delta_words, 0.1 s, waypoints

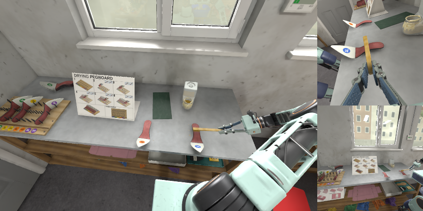R 388 697 409, -83 55 8, 9 0 100, 13. Base. Head 6 49. Camera 762, 0 75 66, 100 0 0

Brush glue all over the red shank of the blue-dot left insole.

R up 1 tipaway 0 close 3 B500500500 E499500
